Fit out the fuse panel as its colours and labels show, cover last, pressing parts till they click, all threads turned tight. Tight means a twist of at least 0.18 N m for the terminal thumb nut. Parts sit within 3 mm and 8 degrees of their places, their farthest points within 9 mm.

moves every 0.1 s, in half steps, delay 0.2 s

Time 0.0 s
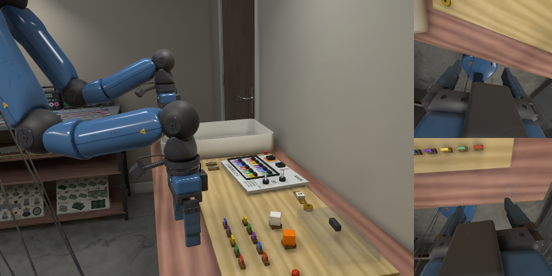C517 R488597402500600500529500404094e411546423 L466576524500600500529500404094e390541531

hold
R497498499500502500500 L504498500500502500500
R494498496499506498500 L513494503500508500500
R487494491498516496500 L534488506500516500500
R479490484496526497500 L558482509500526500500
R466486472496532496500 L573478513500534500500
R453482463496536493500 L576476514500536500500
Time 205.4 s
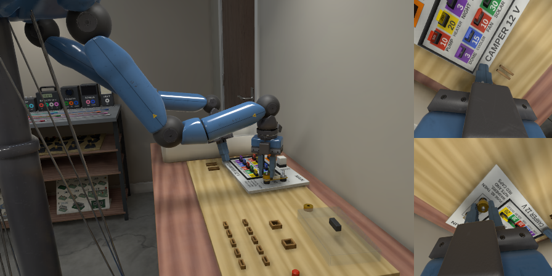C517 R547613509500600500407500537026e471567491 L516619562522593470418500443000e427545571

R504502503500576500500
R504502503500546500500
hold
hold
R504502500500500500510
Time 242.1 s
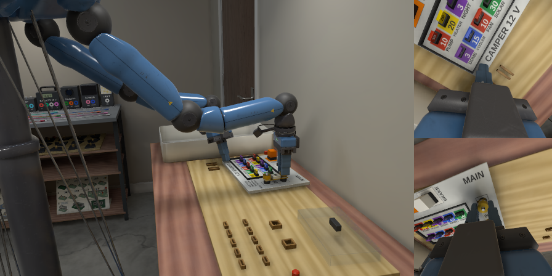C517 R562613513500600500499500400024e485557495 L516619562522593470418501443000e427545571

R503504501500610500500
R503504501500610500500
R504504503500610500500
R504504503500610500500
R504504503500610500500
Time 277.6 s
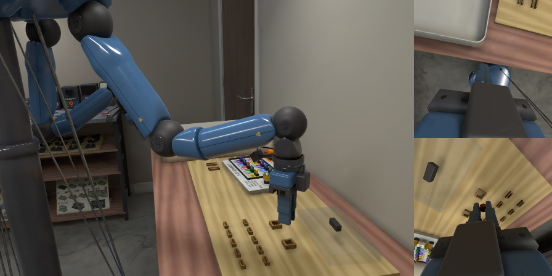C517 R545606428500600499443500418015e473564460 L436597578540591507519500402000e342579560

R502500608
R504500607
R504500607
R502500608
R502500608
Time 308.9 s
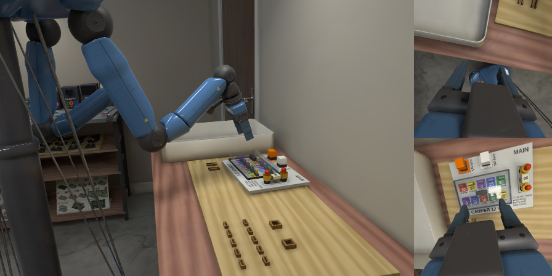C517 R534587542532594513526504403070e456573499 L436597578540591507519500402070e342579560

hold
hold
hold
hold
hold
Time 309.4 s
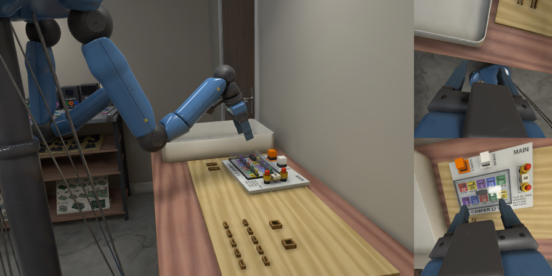C517 R534587542532594513526504403070e456573499 L436597578540591507519500402070e342579560

done
